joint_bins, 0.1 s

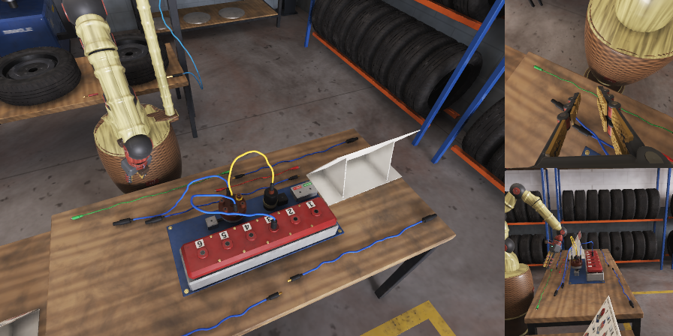R joints -2 -6 39 109 -12 65 -15, 333 -47 184, -43 -20 -88, -42 91 0, 36. Torso joints 218. Base. Camera 1178 35 1059, -59 30 -75, 44 90 1

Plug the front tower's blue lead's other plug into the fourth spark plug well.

128 128 128 128 128 128 128 69 128 128 128 128
